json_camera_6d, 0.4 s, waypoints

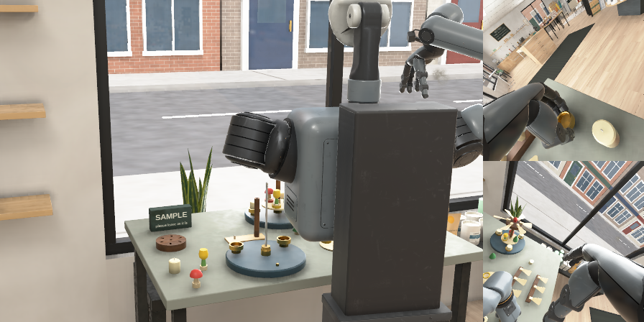R 482 -195 1701, -1 97 24, -17 -24 96, 96, tips 17 -13 122, 29 106 123, 6 107 125, -18 107 121. L 469 233 1752, 0 97 24, -100 -2 7, 32, tips 17 -22 123, 26 -70 124, 6 -70 125, -13 -40 62. Base. Camera 670, 1 -97 -24
{"right": {"position": [0.482, -0.195, 1.701], "rotation": [-0.985, 0.035, -0.168, -0.171, -0.238, 0.956], "gripper": 0.096, "thumb": [0.017, -0.013, 0.122], "index": [0.029, 0.106, 0.123], "middle": [0.006, 0.107, 0.125], "ring": [-0.018, 0.107, 0.121]}, "left": {"position": [0.469, 0.233, 1.752], "rotation": [-0.072, 0.238, -0.969, -0.997, -0.018, 0.070], "gripper": 0.032, "thumb": [0.017, -0.022, 0.123], "index": [0.026, -0.070, 0.124], "middle": [0.006, -0.070, 0.125], "ring": [-0.013, -0.040, 0.062]}, "base": [0.000, 0.000, 0.000]}

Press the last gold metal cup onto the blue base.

{"right": {"position": [0.482, -0.195, 1.701], "rotation": [-0.985, 0.035, -0.168, -0.171, -0.238, 0.956], "gripper": 0.096, "thumb": [0.017, -0.013, 0.122], "index": [0.029, 0.106, 0.124], "middle": [0.006, 0.107, 0.125], "ring": [-0.018, 0.107, 0.121]}, "left": {"position": [0.468, 0.223, 1.748], "rotation": [-0.072, 0.238, -0.969, -0.997, -0.018, 0.070], "gripper": 0.017, "thumb": [0.018, -0.038, 0.120], "index": [0.025, -0.063, 0.123], "middle": [0.006, -0.061, 0.122], "ring": [-0.013, -0.040, 0.059]}, "base": [0.000, 0.000, 0.000]}
